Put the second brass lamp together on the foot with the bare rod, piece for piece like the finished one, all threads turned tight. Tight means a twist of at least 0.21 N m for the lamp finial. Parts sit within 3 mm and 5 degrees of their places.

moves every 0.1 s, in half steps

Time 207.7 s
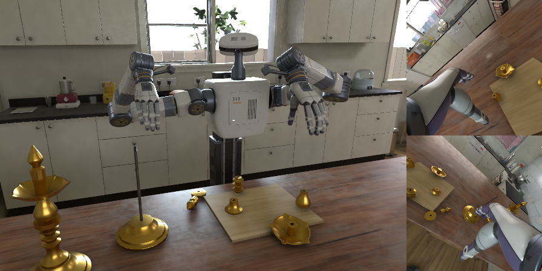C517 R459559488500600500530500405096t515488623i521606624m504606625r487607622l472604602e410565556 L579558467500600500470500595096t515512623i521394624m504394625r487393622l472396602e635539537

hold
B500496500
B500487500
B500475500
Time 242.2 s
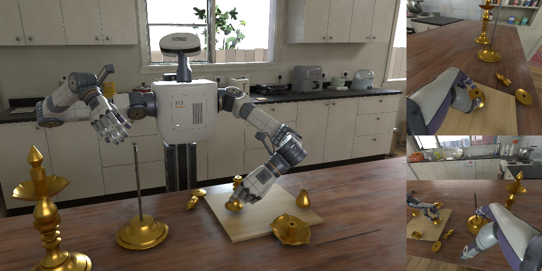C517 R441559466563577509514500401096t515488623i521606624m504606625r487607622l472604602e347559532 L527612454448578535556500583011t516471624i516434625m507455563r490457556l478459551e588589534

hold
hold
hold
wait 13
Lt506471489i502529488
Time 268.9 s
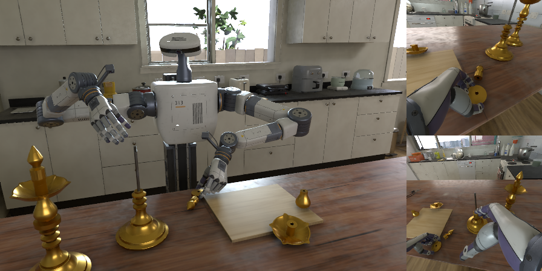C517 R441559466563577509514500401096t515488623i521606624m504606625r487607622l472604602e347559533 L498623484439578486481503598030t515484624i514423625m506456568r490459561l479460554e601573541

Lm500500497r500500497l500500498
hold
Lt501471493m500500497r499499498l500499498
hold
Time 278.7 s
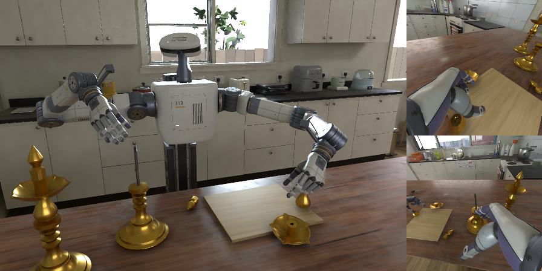C517 R441559466563577509514500401096t515488623i521606624m504606625r487607622l472604602e347559532 L568604452434575509513500599041t515492625i515415626m506457575r490460566l479461560e609572553

L608532524502506502500
L601530523500506502500
L580522519500506502500
L557518514
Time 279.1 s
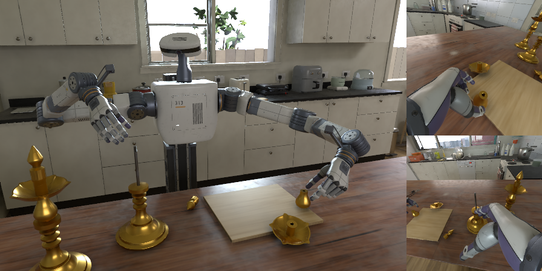C517 R441559466563577509514500401096t515488623i521606624m504606625r487607622l472604602e347559532 L589610457433573512518499598041t515492625i515415626m506457575r490460566l479461560e609575554

L530510507
hold
hold
hold
hold
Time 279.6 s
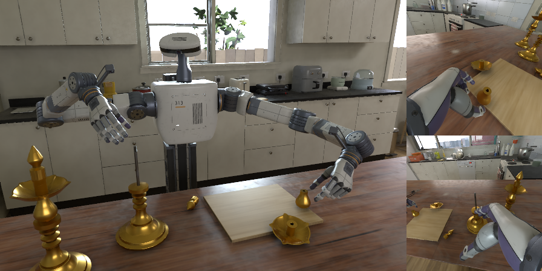C517 R441559466563577509514500401096t515488623i521606624m504606625r487607622l472604602e347559532 L591610458433573513518499598041t515492625i515415626m506457575r490460566l479461560e609575553

L488512502
L476526504
L471534507t500492500i500508500m500500499r500500499l500500499
L473532507t500497500i500502500r500499500l501500500e504510511
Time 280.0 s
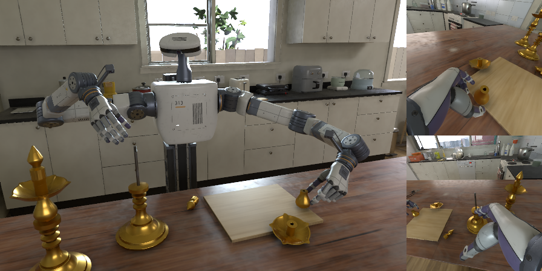C517 R441559466563577509514500401096t515488623i521606624m504606625r487607622l472604602e347559532 L588614458433573513518499598039t515491625i515416626m506457575r490460566l479461559e609577555

L477528506t500489499i500511499m500500498r500500499l500500499
L479524506t500502500i500498500m500500501r500500501l500500501
L486516502m500500501
hold
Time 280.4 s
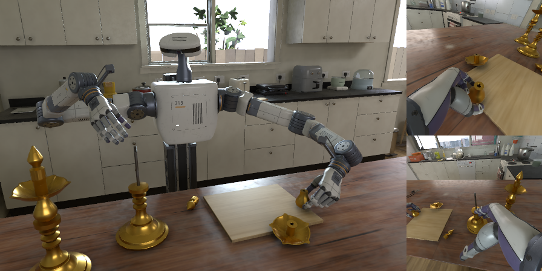C517 R441559466563577509514500401096t515488623i521606624m504606625r487607622l472604602e347559532 L584619459433573513518499598034t515487625i515419626m506457574r490460566l478461560e609579557

hold
Lt500495500i500505500
Lt500495500i500505500
Lt500495500i500505500
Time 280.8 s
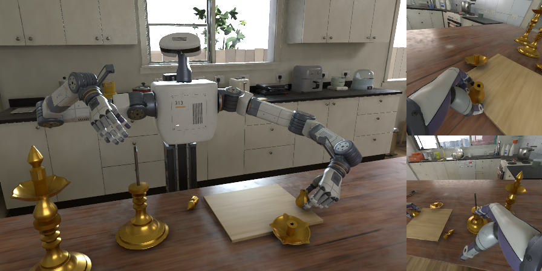C517 R441559466563577509514500401096t515488623i521606624m504606625r487607622l472604602e347559532 L584619459433573513518499598031t515485625i515422626m506457574r490460567l478461560e609579557

Lt500496500i500505500
Lt500496500i500505500
Lt500496500i500506500
Lt500494499i500507499m500500499r500500499l501500499
Lt501483496i502517496m500500497r500500497l501500497
Lt502472492i503527491
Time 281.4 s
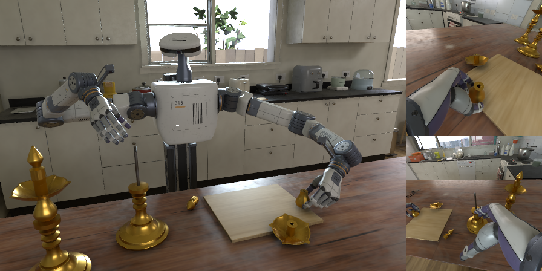C517 R441559466563577509514500401096t515488623i521606624m504606625r487607622l472604602e347559532 L584619459433573513518499598026t515482625i515426626m506457573r490460565l479461559e609579557

Lt503470492i504529491m500500497r500500497l501500497
Lt502469491i504530490m500500497r500500497l501500497
Li504529491m500500497r500500497
Lm500500497r500500497l500500498
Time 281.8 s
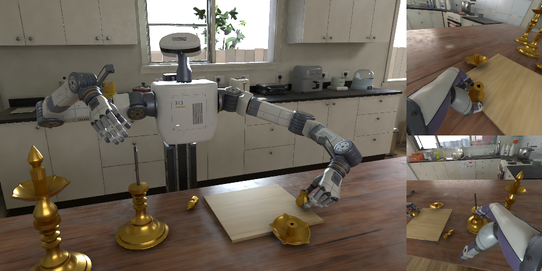C517 R441559466563577509514500401096t515488623i521606624m504606625r487607622l472604602e347559532 L584619459433573513518499598024t515481624i515427625m506457569r490460561l480461555e609579557

Lm500500497r500500497l500500498
hold
Lm500500497r500499497l500499498
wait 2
L500496500m500499498r499499499l500499499
L500494500
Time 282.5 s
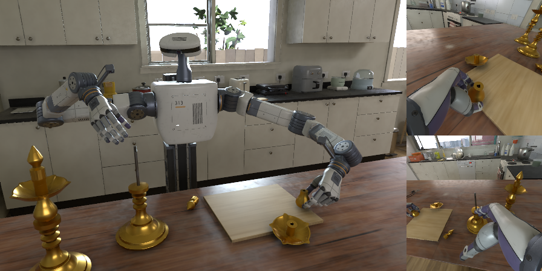C517 R441559466563577509514500401096t515488623i521606624m504606625r487607622l472604602e347559532 L584619459433573513518499598024t515481624i515427625m506456564r490459557l479460552e609579557

L500488500
L500480500m500499499r500498499l500499499
L500474500
L500474500
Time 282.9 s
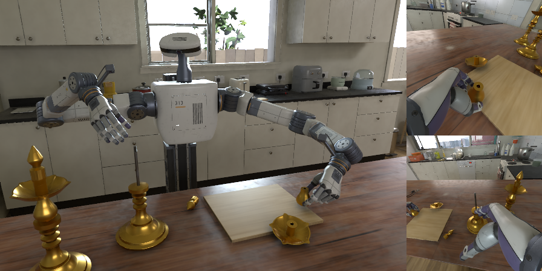C517 R441559466563577509514500401096t515488623i521606624m504606625r487607622l472604602e347559532 L584616459433573513518499598025t514481624i515427625m506455562r490457556l478458551e610578557

L500482500
hold
hold
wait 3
L498496500
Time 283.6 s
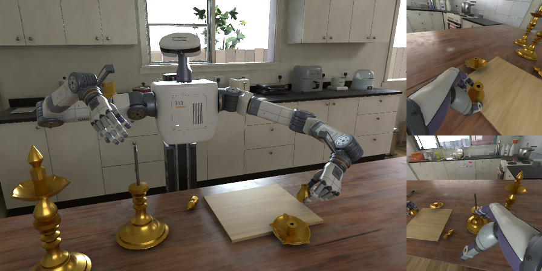C517 R441559466563577509514500401096t515488623i521606624m504606625r487607622l472604602e347559532 L584614459433573513518499598025t514481624i515427625m506455562r490457556l478458551e610577557

hold
hold
L500498502
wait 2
L500490500
